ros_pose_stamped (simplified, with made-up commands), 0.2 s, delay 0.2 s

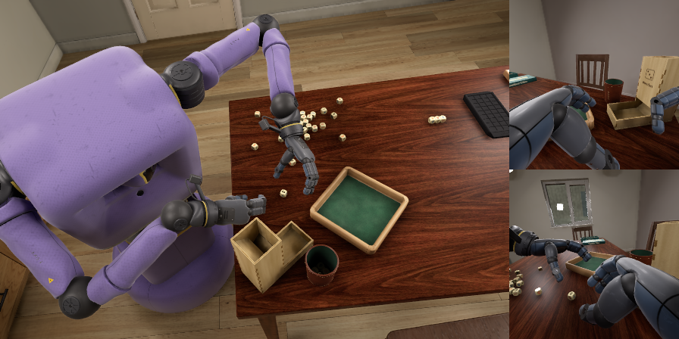R 460 213 834, -27 69 -67, 86 49 15, 31, tips 17 17 105, 26 63 106, 7 63 106. L 489 327 839, 25 -61 -75, -97 -22 -14, 83, tips 17 11 104, 26 -92 106, 7 -92 106. Camera 878 -11 1574, -53 31 -79, 62 78 -10
right_pose: {position: {x: 0.4596, y: 0.2128, z: 0.8341}, orientation: {x: -0.435, y: -0.803, z: -0.261, w: 0.312}}
right_gripper: {position: 0.0307}
right_thumb: {thumb_x: 0.0169, thumb_y: 0.0169, thumb_z: 0.1053}
right_index: {index_x: 0.0263, index_y: 0.0632, index_z: 0.1062}
right_middle: {middle_x: 0.0072, middle_y: 0.0632, middle_z: 0.1062}
left_pose: {position: {x: 0.4894, y: 0.3268, z: 0.8388}, orientation: {x: 0.716, y: -0.602, z: 0.313, w: 0.165}}
left_gripper: {position: 0.0826}
left_thumb: {thumb_x: 0.0168, thumb_y: 0.0106, thumb_z: 0.1038}
left_index: {index_x: 0.0263, index_y: -0.0919, index_z: 0.1065}
left_middle: {middle_x: 0.0072, middle_y: -0.0919, middle_z: 0.1065}

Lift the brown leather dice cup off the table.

right_pose: {position: {x: 0.4647, y: 0.2392, z: 0.8136}, orientation: {x: -0.437, y: -0.801, z: -0.271, w: 0.308}}
right_gripper: {position: 0.0311}
right_thumb: {thumb_x: 0.0170, thumb_y: 0.0170, thumb_z: 0.1052}
right_index: {index_x: 0.0263, index_y: 0.0634, index_z: 0.1062}
right_middle: {middle_x: 0.0072, middle_y: 0.0626, middle_z: 0.1059}
left_pose: {position: {x: 0.5700, y: 0.3118, z: 0.8622}, orientation: {x: 0.716, y: -0.582, z: 0.323, w: 0.212}}
left_thumb: {thumb_x: 0.0166, thumb_y: 0.0111, thumb_z: 0.1035}
left_index: {index_x: 0.0263, index_y: -0.0923, index_z: 0.1066}
left_middle: {middle_x: 0.0072, middle_y: -0.0923, middle_z: 0.1062}
